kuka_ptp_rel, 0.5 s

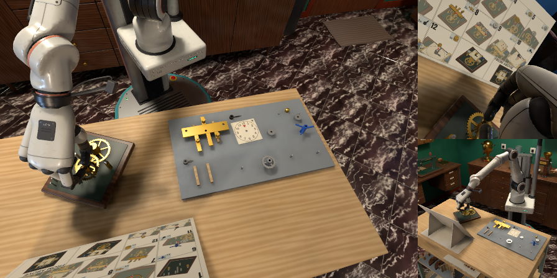R joints 45 13 107 -3 25 -15, 520 -430 89, -2 -5 -100, 77 -63 2, 0, tips 25 50 155, 26 78 158, 9 63 94, -14 59 83, -30 57 76. Torso joints 391. Base. Camera 870 -300 661, -38 30 -87, 55 83 5

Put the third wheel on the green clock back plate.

PTP_REL {A1 -0.01, A2 0.70, A3 0.57, A4 0.54, A5 -1.48, A6 0.21}
